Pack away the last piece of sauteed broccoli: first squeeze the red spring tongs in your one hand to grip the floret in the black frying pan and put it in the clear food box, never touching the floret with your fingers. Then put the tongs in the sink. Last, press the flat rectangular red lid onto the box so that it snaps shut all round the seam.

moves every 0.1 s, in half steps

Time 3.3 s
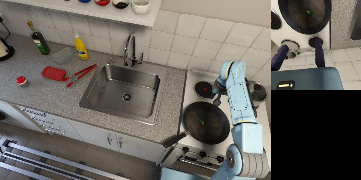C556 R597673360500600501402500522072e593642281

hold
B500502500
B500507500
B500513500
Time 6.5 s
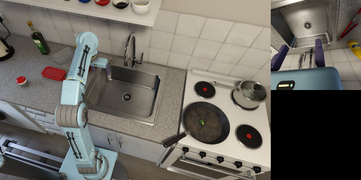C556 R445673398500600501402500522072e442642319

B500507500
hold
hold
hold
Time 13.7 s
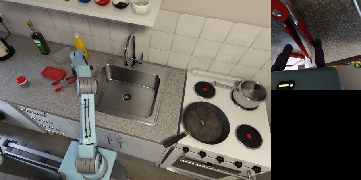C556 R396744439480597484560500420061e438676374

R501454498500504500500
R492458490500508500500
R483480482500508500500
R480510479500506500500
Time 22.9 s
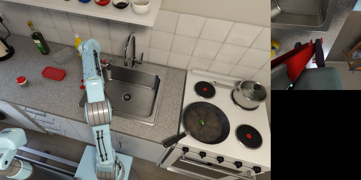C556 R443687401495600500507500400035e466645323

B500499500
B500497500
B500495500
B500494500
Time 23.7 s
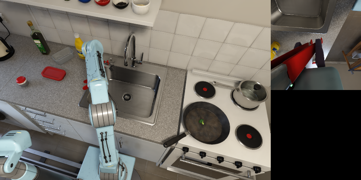C556 R447687399495600500507500400035e470645322

B500490500
B500490500
B500490500
B500490500
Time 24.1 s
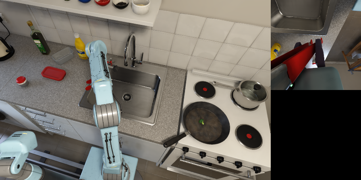C556 R452687399495600500507500400035e474645321

B499491500
B499492500
B500493500
B500494500
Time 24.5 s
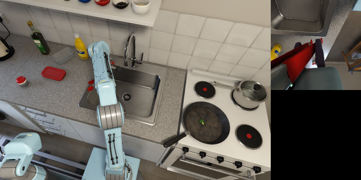C556 R455687398495600500507500400035e478645320

B500496500
B500497500
hold
hold
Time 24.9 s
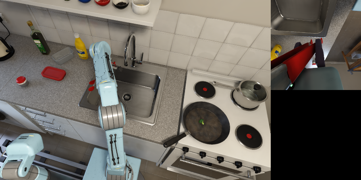C556 R456687397495600500507500400035e479645320

B500498500
B500496500
B500494500
B500493500
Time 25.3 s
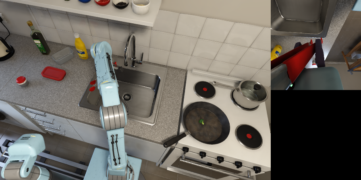C556 R458687397495600500507500400035e481645319

B500492500
B500491500
B499490500
B499490500
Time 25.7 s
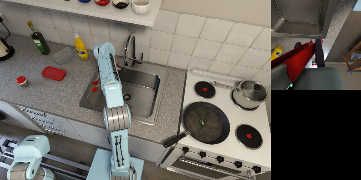C556 R462687396495600500507500400035e484645318

B500490500
B500490500
B500491500
B500492500
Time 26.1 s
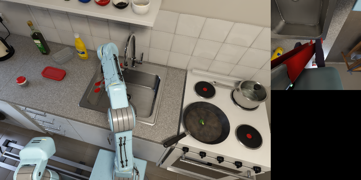C556 R466687395495600500507500400035e489645317

B500493500
B500494500
B499495500
hold
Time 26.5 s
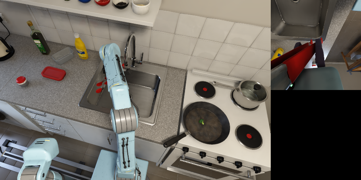C556 R468687394495600500507500400035e491645317

hold
hold
hold
hold
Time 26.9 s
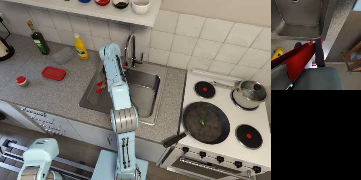C556 R468687394495600500507500400035e491645317

hold
R520494491500504500500
R543490484500508500500
R570490475500514500500
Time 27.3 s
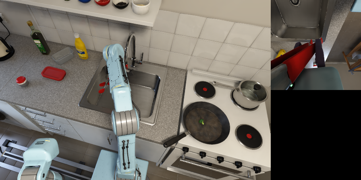C556 R474685392495600500503500400035e492644314

R585496468498516499500
R597496464498516499500
R603498462500518500500
R600498463501518498500
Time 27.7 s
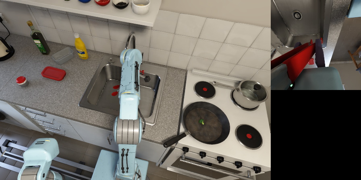C556 R496685384495600500489500401035e496641305

R601498461501518498500
R601498461498518499500
R600498463498516499500
R602498464501516498500
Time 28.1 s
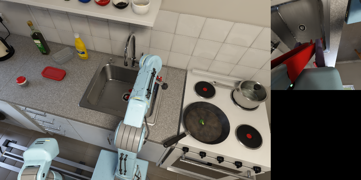C556 R518685376496600501476500403035e498640298

R604498461501518498500
R601498461498518499500
R601498461498518499500
R603500462499518497500
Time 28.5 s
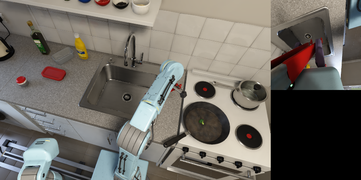C556 R540685367497600501463499407035e501640297

R600500463501518498500
R600498463500518500500
R601498461498518499500
R604500461499518497500
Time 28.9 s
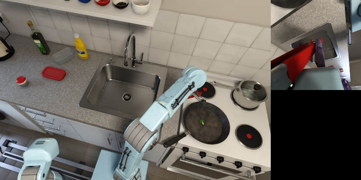C556 R563685359498600500451499413035e507642300

R601498461501518498500
R601498461501518498500
R603502462498518499500
R600506463498518499500
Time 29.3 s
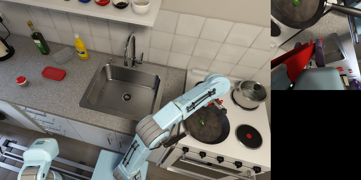C556 R585685351499600500439500421035e518645305

R600512463500518500500
R601522461501518498500
R596530462499516497500
R588534467498516499500
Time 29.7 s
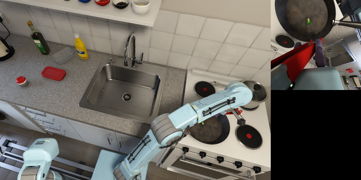C556 R606690343500600500430500429035e532651309

R580536469498516499500
R562530475501512498500
R541518483501508498500
R520510494
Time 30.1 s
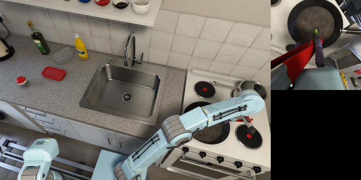C556 R618695339500600500424500435035e543657311

hold
R500500500500500500500
R500498500
hold
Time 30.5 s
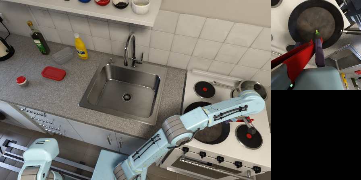C556 R619696339500600500424500435035e544657311

hold
R496516502
R495534504
R495544504
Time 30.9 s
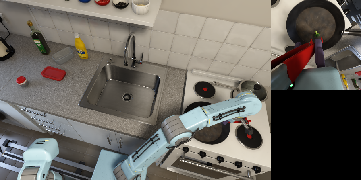C556 R618700339500600500424500435035e543657311

R496544502
R496540502
R496534502
R497530501
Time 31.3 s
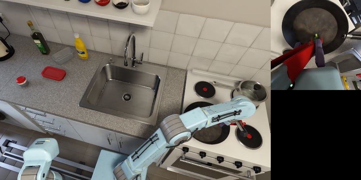C556 R617709340500600500424500435035e542656311

R500526500
R500514500
hold
hold
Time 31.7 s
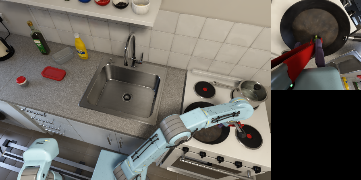C556 R617712339500600500424500435035e542656311

R500500500500500500490
R500500500500500500490
R500500500500500500490
R500500500500500500490
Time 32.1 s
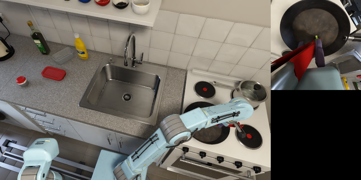C556 R617712340500600500424500435026e542656311

R500500500500500500490
hold
hold
R500500500500500500504
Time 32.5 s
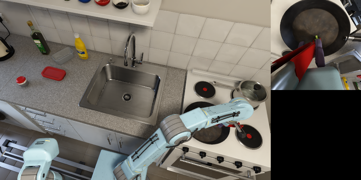C556 R617712340500600500424500435025e542656311

hold
hold
hold
hold
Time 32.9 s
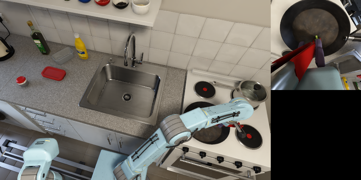C556 R617712340500600500424500435026e542656311

R500496500
R500488500e497488505
R500474500e497474505
R500464500e499462502
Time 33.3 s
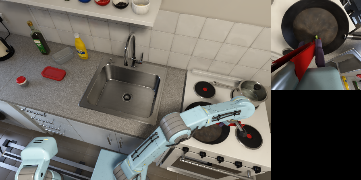C556 R617708340500600500424500435026e541654312

R501452498e501458498
R500444500e499458497
R500450500e498458499
R500458500e500458500
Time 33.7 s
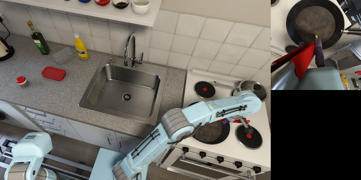C556 R617697339500600500424500435026e541645312

R500460500e500458500
R500458500e500458500
R500458500e500458500
R500458500e500458500
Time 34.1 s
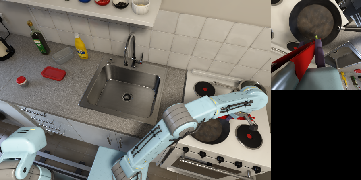C556 R617688340500600500424500435026e541635312

R500456500e500458500
R500458500e500458500
R500458500e498458499
R500456500e498458499
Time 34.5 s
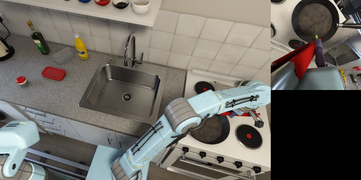C556 R617679340500600500424500435026e541626312

R500458500e500458500
R500464500e500456500
R500474500e500460500
R500486500
